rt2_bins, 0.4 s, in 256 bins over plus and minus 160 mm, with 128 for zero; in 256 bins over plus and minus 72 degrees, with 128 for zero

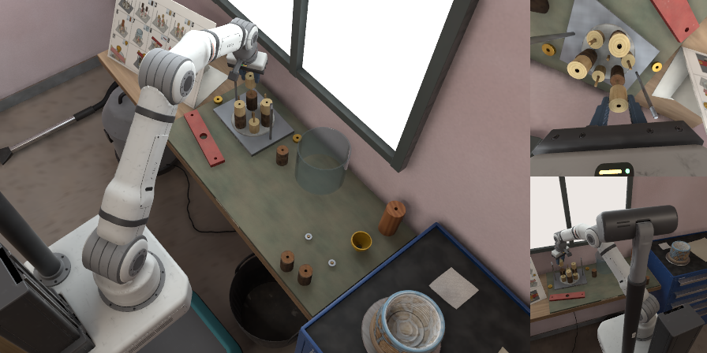R 694 293 173, 22 13 -97, -52 85 0, 32. Base. Camera 8 -555 1285, 36 41 -84, 75 -66 0

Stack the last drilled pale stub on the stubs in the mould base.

0 129 129 124 128 128 128 193 128 128 128
